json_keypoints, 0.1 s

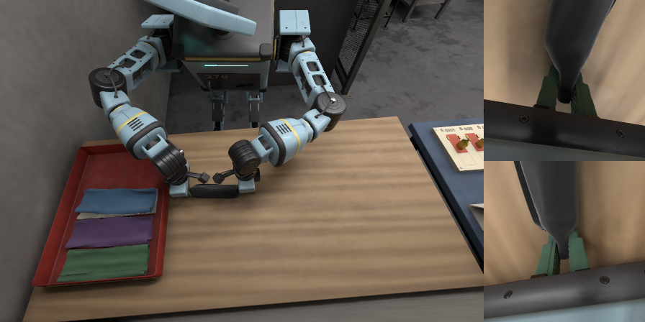R 611 -105 863, 0 0 -100, 99 14 0, 12. L 588 96 862, 1 0 -100, -99 -14 -1, 16. Base. Camera 907 130 1597, -50 -6 -86, -6 100 -4
{"right": {"points": [611.0, -105.2, 983.5, 595.5, -107.5, 863.4, 626.8, -103.1, 863.5]}, "left": {"points": [587.1, 96.6, 982.2, 570.0, 93.6, 862.0, 606.1, 98.9, 862.3]}, "base": [0.0, 0.0, 0.000]}

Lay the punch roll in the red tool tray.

{"right": {"points": [611.9, -105.4, 981.4, 598.0, -107.6, 861.4, 626.1, -103.7, 861.5]}, "left": {"points": [589.0, 97.5, 980.1, 573.1, 94.5, 860.0, 606.3, 99.4, 860.2]}, "base": [0.0, -0.1, 0.000]}
